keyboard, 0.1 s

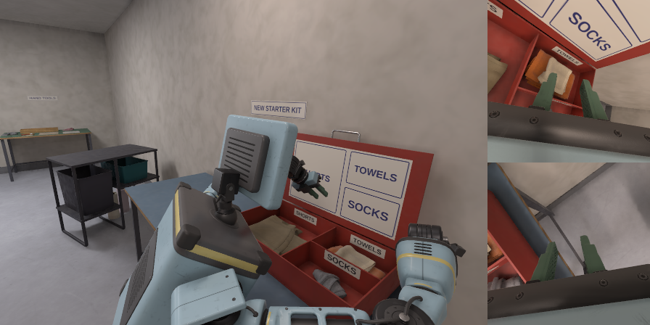R 552 547 588, 33 94 9, 28 -1 -96, 36. L 333 398 970, 73 66 18, 60 -48 -64, 37. Base. Camera 1561, 0 26 97, 100 -1 0

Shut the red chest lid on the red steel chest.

L> d1 r10 w5 k1 q2 l3 x3
